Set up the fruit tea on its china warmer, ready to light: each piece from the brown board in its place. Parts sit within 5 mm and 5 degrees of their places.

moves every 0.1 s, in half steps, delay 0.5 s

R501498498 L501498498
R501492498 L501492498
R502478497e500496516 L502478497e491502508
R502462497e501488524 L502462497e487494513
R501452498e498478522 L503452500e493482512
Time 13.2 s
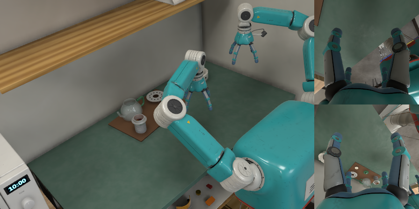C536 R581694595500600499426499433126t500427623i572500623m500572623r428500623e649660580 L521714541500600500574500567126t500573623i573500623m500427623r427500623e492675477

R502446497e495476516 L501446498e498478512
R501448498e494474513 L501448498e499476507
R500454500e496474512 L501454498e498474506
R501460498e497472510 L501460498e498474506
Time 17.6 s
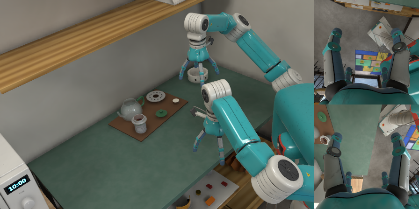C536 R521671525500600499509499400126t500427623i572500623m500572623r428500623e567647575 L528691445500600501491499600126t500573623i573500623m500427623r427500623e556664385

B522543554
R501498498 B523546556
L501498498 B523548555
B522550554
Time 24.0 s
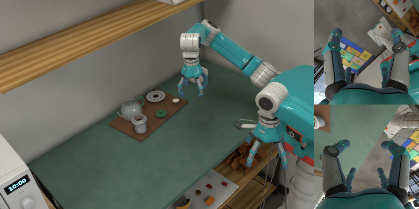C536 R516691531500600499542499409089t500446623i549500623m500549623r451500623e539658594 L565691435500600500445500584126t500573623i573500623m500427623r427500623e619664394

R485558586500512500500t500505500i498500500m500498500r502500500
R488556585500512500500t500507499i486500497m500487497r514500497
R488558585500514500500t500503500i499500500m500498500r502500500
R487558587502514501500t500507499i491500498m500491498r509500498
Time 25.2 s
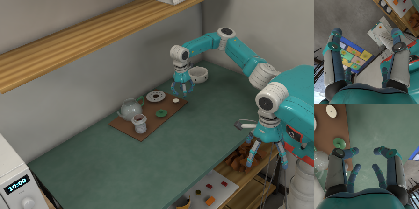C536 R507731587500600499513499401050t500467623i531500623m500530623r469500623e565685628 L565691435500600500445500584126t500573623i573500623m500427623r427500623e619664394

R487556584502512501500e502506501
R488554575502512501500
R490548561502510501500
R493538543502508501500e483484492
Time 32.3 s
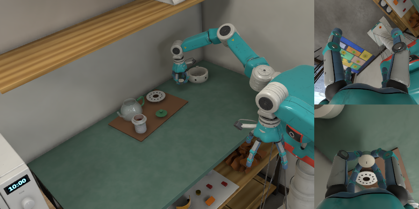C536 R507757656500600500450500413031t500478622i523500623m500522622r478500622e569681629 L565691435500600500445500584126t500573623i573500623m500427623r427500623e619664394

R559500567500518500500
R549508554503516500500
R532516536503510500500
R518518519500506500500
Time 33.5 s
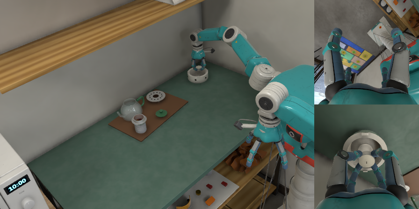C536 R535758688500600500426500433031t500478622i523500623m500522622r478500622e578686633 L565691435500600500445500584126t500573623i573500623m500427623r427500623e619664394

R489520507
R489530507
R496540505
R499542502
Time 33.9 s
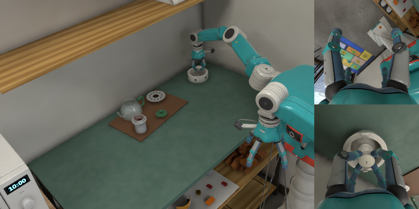C536 R535758688500600500426500433031t500478622i523500623m500522622r478500622e578687632 L565691435500600500445500584126t500573623i573500623m500427623r427500623e619664394

R500534500
R500524500
R502516501
R503508500
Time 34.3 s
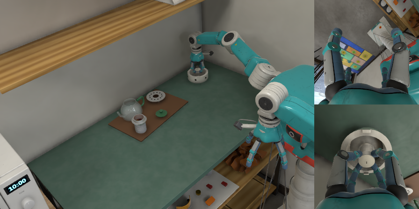C536 R533763689500600500426500433031t500478622i523500623m500522622r478500622e577693633 L565691435500600500445500584126t500573623i573500623m500427623r427500623e619664394

R506502499e507512503
hold
hold
R500500500
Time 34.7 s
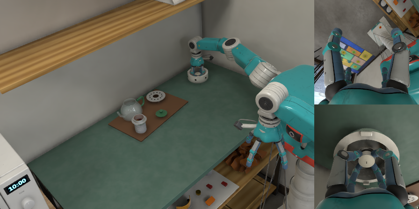C536 R533771689500600500426500433031t500478622i523500623m500522622r478500622e576703633 L565691435500600500445500584126t500573623i573500623m500427623r427500623e619664394

hold
hold
hold
Rt500509496i485500494m500486494r514500494
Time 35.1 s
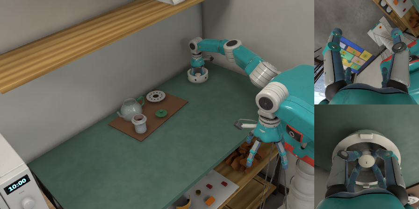C536 R533772689500600500426500433031t500478622i523500623m500522622r478500622e577705633 L565691435500600500445500584126t500573623i573500623m500427623r427500623e619664394

Rt500501500i499500500m500499500r501500500
Rt500499500i501500500m500501500r499500500
Rt500497500i503500500m500503500r498500500
Rt500497500i503500500m500503500r497500500
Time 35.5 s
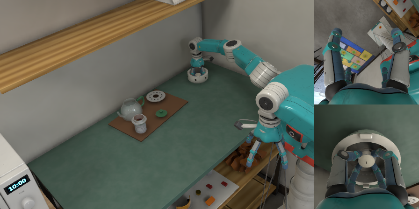C536 R533772689500600500426500433031t500478622i523500623m500522622r478500622e577705633 L565691435500600500445500584126t500573623i573500623m500427623r427500623e619664394

hold
Rt500499500i503500500r498500500
Rm500503500
R502490501i504500500
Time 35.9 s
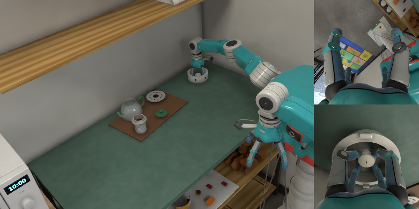C536 R533772689500600500426500433035t500476623i524500623m500524623r476500623e577705633 L565691435500600500445500584126t500573623i573500623m500427623r427500623e619664394

R500474500m500504500
R500456500500500500500i504500500m500502500
R500444500i501500500r499500500
R500446500t500499500r498500500
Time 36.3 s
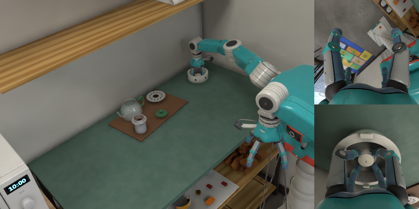C536 R533772689500600500426500433038t500473623i525500623m500525622r474500623e577705633 L565691435500600500445500584126t500573623i573500623m500427623r427500623e619664394

R500460500
R501476498t500498500
hold
hold
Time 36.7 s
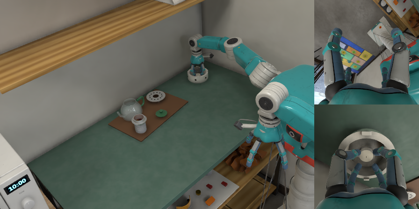C536 R533765689500600500426500433041t500473623i528500623m500528622r473500623e578702633 L565691435500600500445500584126t500573623i573500623m500427623r427500623e619664394

hold
Rm500501501
hold
hold
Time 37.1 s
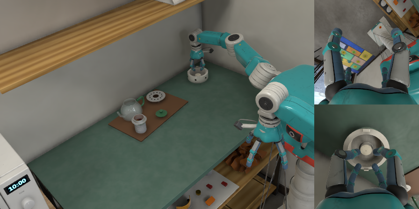C536 R533758689500600500426500433042t500472623i528500623m500528622r472500623e579697634 L565691435500600500445500584126t500573623i573500623m500427623r427500623e619664394

hold
Rt500500501i501500501
Rt500494503i511500503m500506502r490500503
Rt500482504i531500503m500520504r469500503
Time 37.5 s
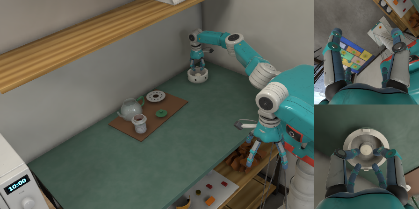C536 R533758689500600500426500433044t500471623i528500623m500528623r471500623e579697634 L565691435500600500445500584126t500573623i573500623m500427623r427500623e619664394

Rt500469503i554500493m500534502r445500494
Rt500464498i552500488m500537498r447500488
Ri537500486m500528496
Rt500483496i518500490r483500490
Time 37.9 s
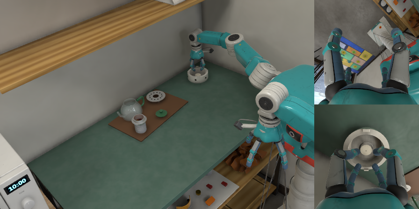C536 R533758689500600500426500433045t500471623i529500623m500529623r471500623e579697634 L565691435500600500445500584126t500573623i573500623m500427623r427500623e619664394

Ri510500492r492500494
Ri507500494r494500495
Rt500500499i505500496r494500495
Rt500501500i502500499
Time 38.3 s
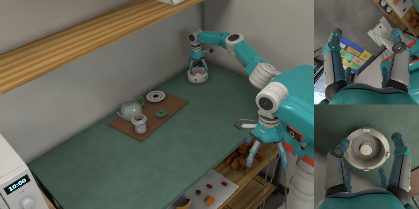C536 R533758689500600500426500433111t500438626i580500620m500562626r419500620e579697634 L565691435500600500445500584126t500573623i573500623m500427623r427500623e619664394

R500496503i501500500e491486498
Ri501500499e488474496
Re488474496
Re488478496
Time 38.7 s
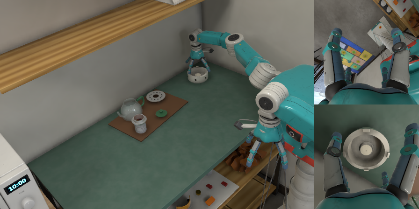C536 R533758689500600500426500433126t500426623i593500610m500572623r407500612e579697634 L565691435500600500445500584126t500573623i573500623m500427623r427500623e619664394

Ri503500498e488480496
R497496498t500505500i503500498m500495500
R486490489500504500500t500512500m500488500
R470484476500508500500t500512500
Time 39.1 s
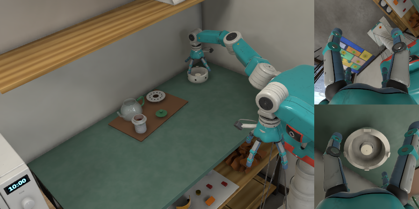C536 R533758689500600500426500433126t500427623i596500609m500572623r404500609e578694633 L565691435500600500445500584126t500573623i573500623m500427623r427500623e619664394

R448488459500512500500t500510500m500490499
R433496446500516500500t500507500m500490499
R422502440500518500500t500506500m500489500
R421506439500520503500t500505500m500488500
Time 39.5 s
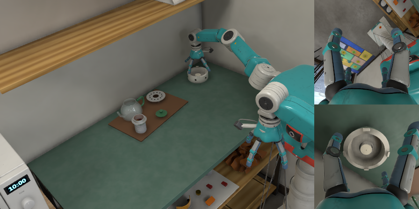C536 R532757689500600500425500433126t500430623i596500609m500570624r404500609e576690633 L565691435500600500445500584126t500573623i573500623m500427623r427500623e619664394

R420508436500520503500t500506500m500488500
R422506438500518500500t500506500m500488497
R419506438500518500500t500508500m500488493
R419508438500518500500t500508500m500488490
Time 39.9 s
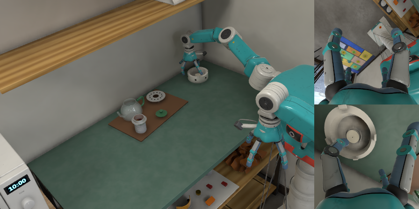C536 R520756679500600500419500441100t500443623i595500610m500556623r404500609e572686631 L565691435500600500445500584126t500573623i573500623m500427623r427500623e619664394

R422510438500518500500t500508498m500494494e434506460
R421510439500518503500t500507496m500496495e442518464
R425516440499518502500t500509492m500497496e443532465
R439516448500516500500t500511490
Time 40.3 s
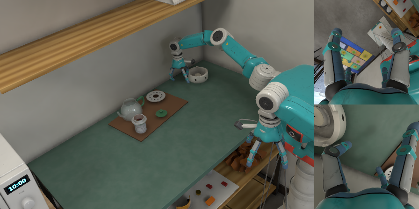C536 R502758665500600500411500454079t500450623i595500610m500542622r404500609e561684626 L565691435500600500445500584126t500573623i573500623m500427623r427500623e619664394

R461514469500512500500t500509495i501500499m500496498
R478510483t500507500i499500501m500490496r502500501
R492506494500502500500t500499501i502500498m500501500r499500499
R498500499t500499497i502500498r499500499
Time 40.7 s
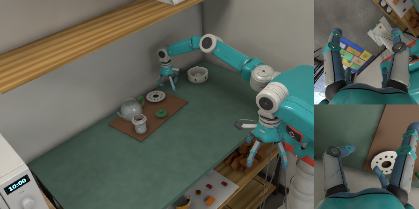C536 R485761651500600500406500467060t500460621i595500610m500533614r404500609e547685618 L565691435500600500445500584126t500573623i573500623m500427623r427500623e619664394

Rt500499497
Rm500503501
Ri503500497
Rt500500499
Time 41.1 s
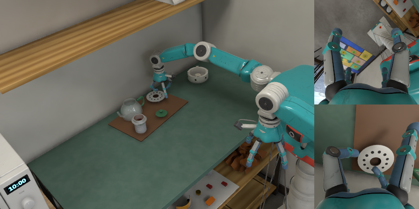C536 R477764645500600500404500473043t500470615i594500611m500526610r405500610e539691612 L565691435500600500445500584126t500573623i573500623m500427623r427500623e619664394

hold
Rt500500499
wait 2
R499514502
R496530502
R496534502
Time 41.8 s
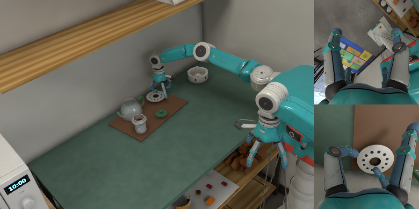C536 R477764645500600500403500474048t500469612i594500610m500531611r404500608e538692612 L565691435500600500445500584126t500573623i573500623m500427623r427500623e619664394

R500528500
R502518501
R502512501
hold
hold
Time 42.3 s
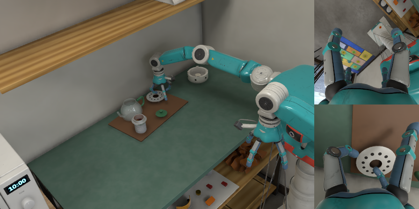C536 R476769645500600500403500474048t500469611i594500610m500531611r404500608e537694611 L565691435500600500445500584126t500573623i573500623m500427623r427500623e619664394

Rt500503500i502500498m500496500
Rt500504500m500495500
Rm500495500
Rm500495500
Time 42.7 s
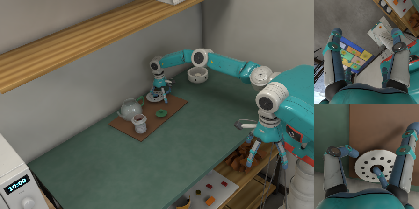C536 R476773645500600500403500474048t500469611i594500610m500531611r404500608e535698610 L565691435500600500445500584126t500573623i573500623m500427623r427500623e619664394

Rt500505500m500495500
Rt500506500m500495500
Rm500495500
Rt500501500m500497500
Rt500502497i501500499m500494496r502500501
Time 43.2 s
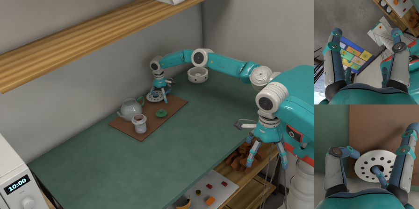C536 R476773645500600500403500474041t500472611i594500611m500527611r404500608e535698610 L565691435500600500445500584126t500573623i573500623m500427623r427500623e619664394

Rr504500503
Rt500504498i499500500m500493496r504500504
Rr502500502
Rt500505498i499500500m500493497r503500503
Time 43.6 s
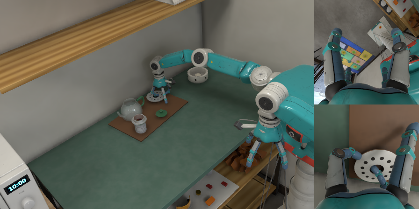C536 R476773645500600500403500474033t500477612i594500611m500523612r404500608e536698610 L565691435500600500445500584126t500573623i573500623m500427623r427500623e619664394

Rt500506497m500492496r503500503
Ri501500499m500490496
Rt500507497m500490495r501500501
R500490500t500507496m500489494
R502478501
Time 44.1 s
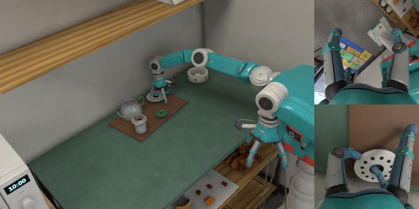C536 R476773645500600500403500474032t500476611i591500613m500522611r407500611e535698610 L565691435500600500445500584126t500573623i573500623m500427623r427500623e619664394

R508464506t500509495i502500499m500486492r501500500
R520454513502498501500
R542458531499494502500t500510495i501500499m500485491r501500501
R564466548499494502500m500484490r505500503
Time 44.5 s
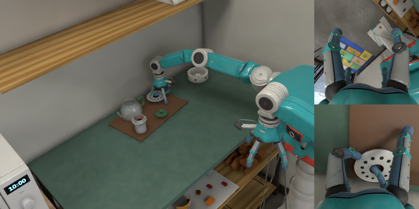C536 R476773645500600500403500474032t500476611i588500615m500522611r410500614e536698610 L565691435500600500445500584126t500573623i573500623m500427623r427500623e619664394

R579476558500494500500t500511494i499500501m500483490
R582482561500492500500i497500502m500482489r504500502
R584486562500492500500t500512493i496500503r504500502
R584488562498494499500t500512492i498500501m500481487r505500503
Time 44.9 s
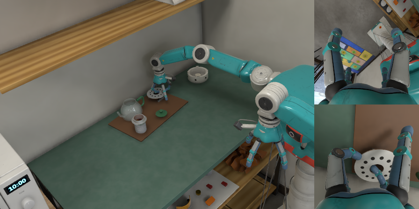C536 R478766646500600500404500473032t500477611i589500615m500522611r411500615e538693612 L565691435500600500445500584126t500573623i573500623m500427623r427500623e619664394

R584488562498492499500t500513492i498500501m500480487
R584488562500492500500
R585488563500494500500t500514491i497500502m500479485r503500502e540490514
R584488562500492500500i495500503m500478485r503500501e531496512
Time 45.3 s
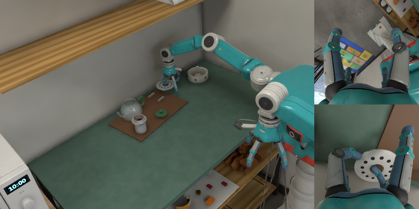C536 R493761658499600500405499468032t500477611i588500615m500522612r416500617e551684621 L565691435500600500445500584126t500573623i573500623m500427623r427500623e619664394

R582490561500492500500e513496506
R581490559501494498500
R562492544500494500500i498500501m500478484r502500501e490506500
R542496531e471512492
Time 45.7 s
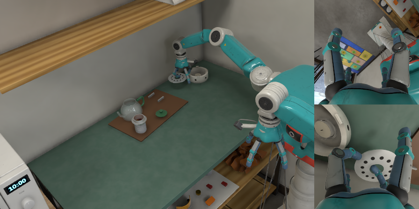C536 R512759672500600500407500463032t500477611i585500617m500522612r420500620e561680625 L565691435500600500445500584126t500573623i573500623m500427623r427500623e619664394

R533498526501496498500
R531500522i498500501
R528504520499498502500
R520506516499498502500
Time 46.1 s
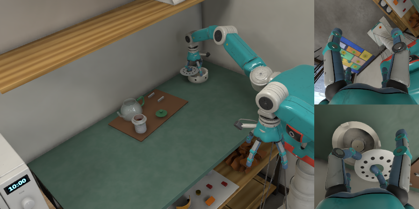C536 R530757685500600500409500458032t500477611i580500620m500522612r423500621e566679627 L565691435500600500445500584126t500573623i573500623m500427623r427500623e619664394

R509506507
hold
hold
hold
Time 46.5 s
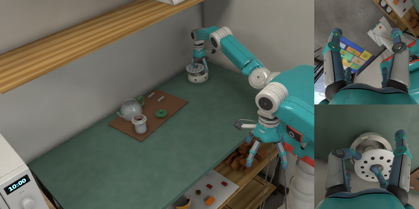C536 R538757691500600500411500455032t500477612i579500620m500522612r425500622e560683626 L565691435500600500445500584126t500573623i573500623m500427623r427500623e619664394

hold
hold
hold
R500510500
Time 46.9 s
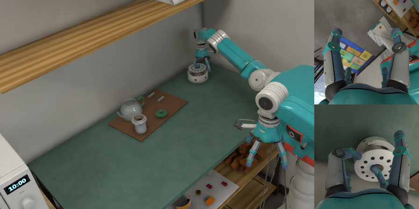C536 R541759694500600500411500454032t500477612i578500621m500522612r425500622e558687626 L565691435500600500445500584126t500573623i573500623m500427623r427500623e619664394

R498524499
R498530499
R500524500
R502516501
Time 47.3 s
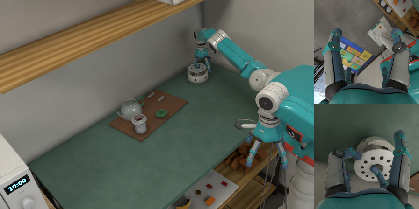C536 R541759694500600500411500454032t500477612i578500621m500522612r425500622e558686626 L565691435500600500445500584126t500573623i573500623m500427623r427500623e619664394

R502510501e503506502
Re505500504
hold
hold
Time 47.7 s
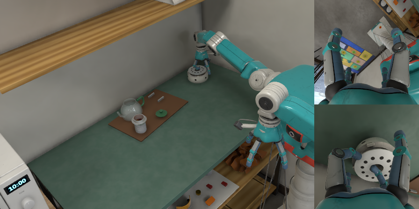C536 R541763693500600500411500455032t500477612i578500621m500522612r425500622e556689626 L565691435500600500445500584126t500573623i573500623m500427623r427500623e619664394

hold
Rt500508496m500488494
Rt500501500m500499500
Rt500498500m500501500
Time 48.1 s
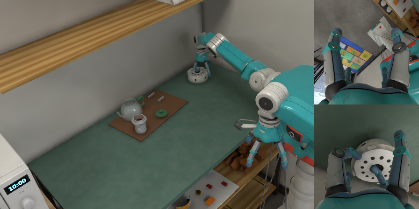C536 R541766694500600500411500455032t500477612i578500621m500522611r425500622e557691626 L565691435500600500445500584126t500573623i573500623m500427623r427500623e619664394

Rt500497500m500503500
Rt500495500m500505500
Rt500493500i506500497m500509500r493500497
Ri511500493r487500493
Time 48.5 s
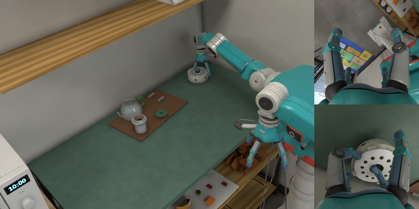C536 R541766694500600500411500455032t500477612i578500621m500522612r425500622e557691626 L565691435500600500445500584126t500573623i573500623m500427623r427500623e619664394

Rt500497499i514500491r484500490
Ri511500492r487500491
Ri508500494r491500493
Ri505500496r494500495
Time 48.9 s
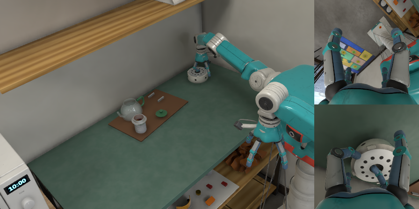C536 R541766694500600500411500455036t500474612i578500621m500524612r425500622e557691626 L565691435500600500445500584126t500573623i573500623m500427623r427500623e619664394

Rr496500497
Rr497500498
Ri502500498
hold
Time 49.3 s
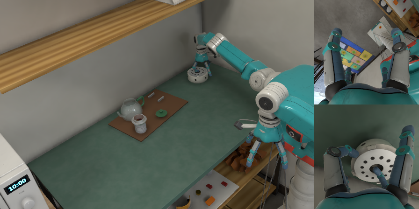C536 R541766694500600500411500455048t500469611i591500613m500531612r411500614e557691626 L565691435500600500445500584126t500573623i573500623m500427623r427500623e619664394

R503488500
R501466498r499500499
R483452486500504500500t500497505i502500498m500509509
R456454462500508500500t500487511m500516511
